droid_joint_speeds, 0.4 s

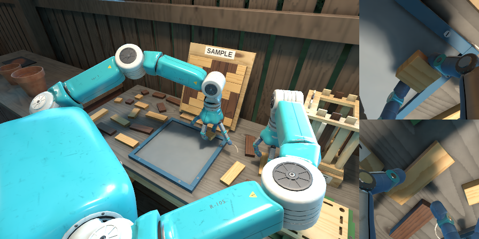R joints 100 48 -81 66 102 -91 -82, 594 -232 60, 0 0 -100, -50 86 0, 43, tips 0 -28 123, 96 0 108, 0 28 123, -96 0 108. L joints 121 18 -105 61 -52 76 70, 520 -23 57, 0 0 -100, 98 21 0, 32, tips 0 22 124, 88 0 114, 0 -23 123, -87 0 116. Torso joints 291. Base. Camera 84 -448 588, 45 65 -60, 81 -59 -4

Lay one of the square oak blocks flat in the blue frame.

[0.00, 0.00, 0.00, 0.00, 0.00, 0.00, 0.00, 0.66, 0.000, 0.000, 0.000, 0.000, 0.000, 0.000, 0.000, 0.000, 0.000, 0.000, 0.000, 0.000, -0.02, -0.18, -0.01, -0.25, 0.05, 0.04, 0.20, 0.86, 0.000, 0.000, 0.000, 0.000, 0.000, 0.000, 0.000, 0.000, 0.000, 0.000, 0.000, 0.000, 0.000, 0.000, 0.000, 0.000]
